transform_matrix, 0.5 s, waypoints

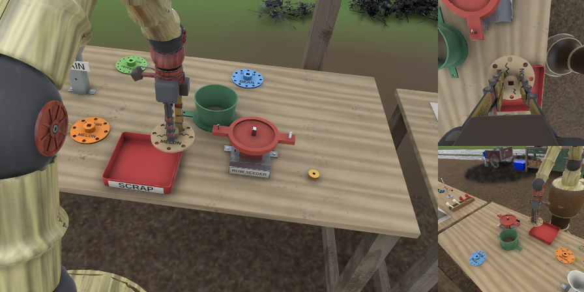R 626 -101 136, -1 -1 -100, -99 11 1, 32. Camera -123 -202 829, 71 -3 -71, 2 -100 5
matrix: -0.107 -0.994 -0.010 0.626 -0.994 0.107 -0.013 -0.101 0.014 0.009 -1.000 0.136; gripper: 0.032

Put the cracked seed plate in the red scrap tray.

matrix: -0.107 -0.994 -0.010 0.606 -0.994 0.107 -0.007 -0.023 0.008 0.009 -1.000 0.089; gripper: 0.000
